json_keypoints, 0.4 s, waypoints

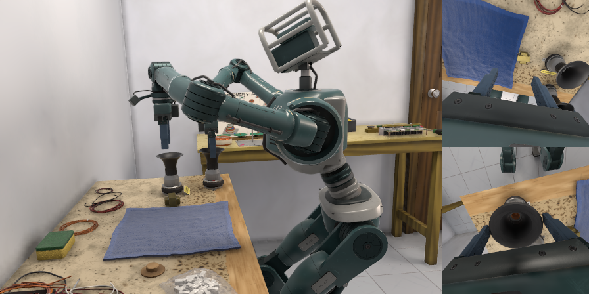R 351 -109 136, -1 0 -100, -18 98 0, 105. L 461 128 218, 0 0 -100, 17 -99 0, 68. Base. Camera 185 1216 422, 10 -98 -20, -99 -9 -4
{"right": {"points": [352.2, -109.3, 256.2, 361.8, -170.7, 136.0, 339.8, -47.7, 136.4]}, "left": {"points": [460.7, 128.0, 337.7, 468.5, 84.4, 217.8, 453.8, 171.3, 217.7]}, "base": [0.0, 0.0, 0.000]}

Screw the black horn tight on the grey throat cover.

{"right": {"points": [352.7, -109.2, 256.6, 406.9, -139.6, 136.4, 297.3, -79.5, 136.8]}, "left": {"points": [460.5, 128.0, 337.8, 468.3, 84.4, 217.9, 453.6, 171.4, 217.7]}, "base": [-0.1, 0.1, 0.000]}
